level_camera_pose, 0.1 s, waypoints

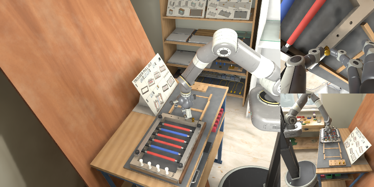R 151 1115 1293, -2 100 8, -23 -9 97, 10, tips 0 -18 175, 30 97 176, 0 15 178, -30 95 176. Base. Camera 2060, -7 58 81, 99 12 0
R538779573498600508477491597010t500500500i500500500m500500500r500500500 B500500500

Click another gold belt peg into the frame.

R538781574498600510477490597000t500525488m500462479
